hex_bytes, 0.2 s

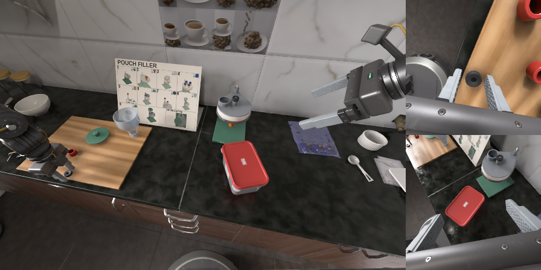R 255 247 303, -50 77 40, 54 -9 84, 110. L -533 589 321, 0 100 1, 3 -1 100, 42. Base. Camera 614, 0 75 66, 100 0 0

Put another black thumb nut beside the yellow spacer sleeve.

8008008008008008000008038048008017E5801FC1800800800
